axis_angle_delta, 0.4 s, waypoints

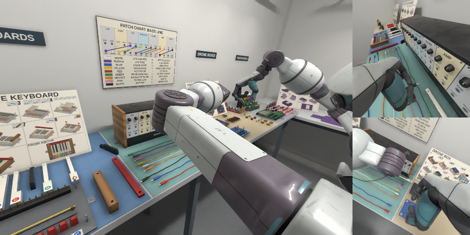R 622 -400 238, -22 15 -96, 97 6 -21, 8, tips 24 38 133, 26 78 135, 9 54 93. L 799 -191 65, 31 -15 -94, -9 -99 13, 0, tips 24 -46 133, 27 -68 136, 9 -56 78. Base. Camera 226 441 450, 70 -62 -36, -64 -76 7

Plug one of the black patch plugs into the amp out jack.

right position: 0.0 0.0 0.0; rotation: 0.98 -0.14 0.11 0.1; gripper: 0.8; thumb: 0.0 -0.1 0.0; index: 0.0 0.1 0.0; middle: 0.0 0.0 0.0
left position: 4.7 0.2 -1.0; rotation: -0.05 -0.10 0.99 5.4; thumb: 0.1 -1.1 -0.6; index: 0.2 1.1 -0.7; middle: 0.0 0.0 0.0
base: 0.0 0.0 0.0
